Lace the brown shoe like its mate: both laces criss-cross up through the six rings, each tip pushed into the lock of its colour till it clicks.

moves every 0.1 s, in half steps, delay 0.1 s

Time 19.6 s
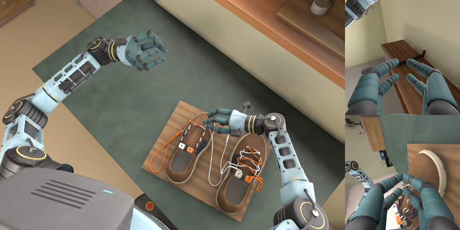C568 R518729339411538527531591473000t519495632i519507633m481508634r481492633e562678253 L479657362588462471531500595015t519516631i519484631m481484631r481516631e378682322

hold
hold
hold
hold
hold
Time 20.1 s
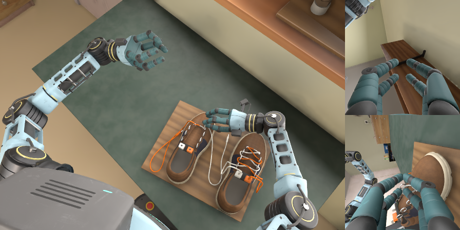C568 R517728339408533523529594483000t519495632i519507633m481508634r481492633e559680256 L479657362588462471531500595015t519516631i519484631m481484631r481516631e378682322

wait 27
Rt500505498i500492497m500491496r500509496
Rt500500499i500498498m500496497r500504497
Rt500492499i500505498m500504497r500496497
Rt500489499i500509498m500507498r500492498
Ri500508499m500508498
Rm500506500
Rm500502500
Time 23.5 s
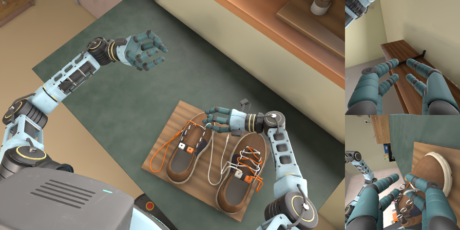C568 R517728339408533523529594483014t519485631i519515631m481515631r481485631e559680256 L479657362588462471531500595015t519516631i519484631m481484631r481516631e378682322

hold
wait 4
R498498499
R496498501
R491498504
R486498505
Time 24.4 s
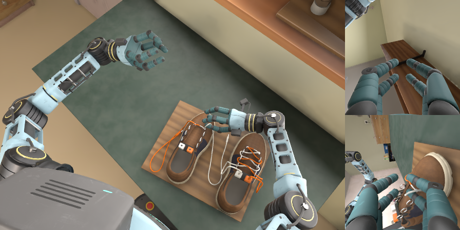C568 R516728339408533523529594483016t519484631i519516631m481516631r481484631e559680256 L479657362588462471531500595015t519516631i519484631m481484631r481516631e378682322

R482496506
R482494506
R484488506
R486482505
R489474503
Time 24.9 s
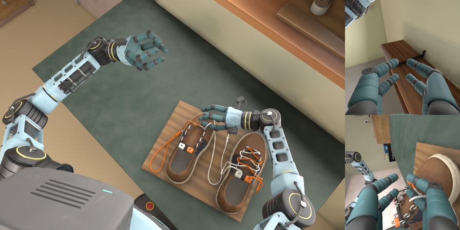C568 R513727341408533523529594483016t519484631i519516631m481516631r481484631e558680257 L479657362588462471531500595015t519516631i519484631m481484631r481516631e378682322

R491468502
R491460502
R491458502
R491454502
R491450502
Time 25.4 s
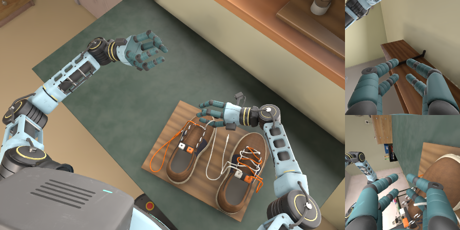C568 R511721342409533524530594483016t519484631i519516631m481516631r481484631e560678256 L479657362588462471531500595015t519516631i519484631m481484631r481516631e378682322

R491442504502502499500e522474495
R491432504502506499500e527470491
R491424504502508499500
R491418504503510497500
R490414506505510497500
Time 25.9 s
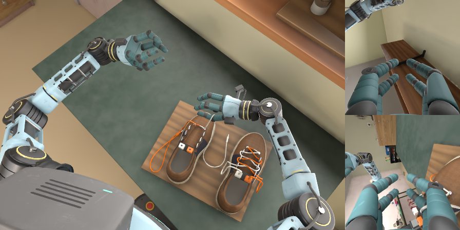C568 R510708344410534527530594483016t519484631i519516631m481516631r481484631e565673254 L479657362588462471531500595015t519516631i519484631m481484631r481516631e378682322

R490410506505512497500
R490410506505512497500
R490410506503512497500
R490410506503510497500
R488412505503508497500
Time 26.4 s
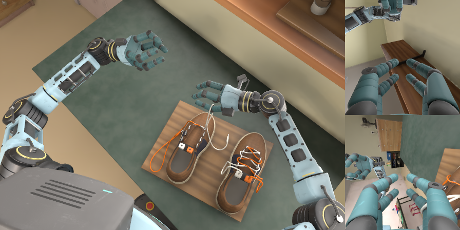C568 R508691346413536535532593483016t519484631i519516631m481516631r481484631e570666251 L479657362588462471531500595015t519516631i519484631m481484631r481516631e378682322

R490412506502508499500
R488412505502506499500
R488410507502506499500e505456512
R488410507e502454515
R490412508502504499500e503450511
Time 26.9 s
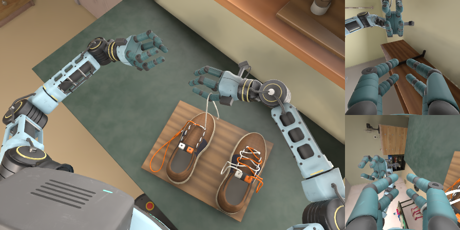C568 R506674347416537540532593483016t519484631i519516631m481516631r481484631e573657251 L479657362588462471531500595015t519516631i519484631m481484631r481516631e378682322

R490412508e498456514
R490412508502504499500
R488412505500504500500
R488414505500504500500
R488416505500504500500
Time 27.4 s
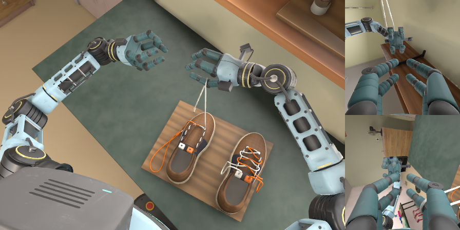C568 R504656350417537542533593483016t519484631i519516631m481516631r481484631e573648254 L479657362588462471531500595015t519516631i519484631m481484631r481516631e378681322

R490424506 L501500496
R493434504 L504500493
R493444502501502498500 L511502490
R495452503 L521506485
R496460501 L530508479
